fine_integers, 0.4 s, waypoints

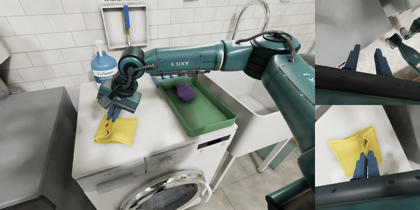R 490 -12 945, 19 38 -90, 40 81 43, 5. L 395 324 994, 11 -13 -99, -75 -66 0, 32. Base. Head -20 39. Camera 110 -30 1280, 73 -27 -63, -34 -94 0
48976,-1241,94522,6813,28898,6481,452,39547,32377,99365,27877,-12697,2405,3225,0,0,0,-3517,6816

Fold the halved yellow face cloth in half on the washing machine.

47823,-3801,91122,6899,28077,8404,0,39580,32421,99400,27841,-12798,2360,3225,8,-31,-4,-3507,6816
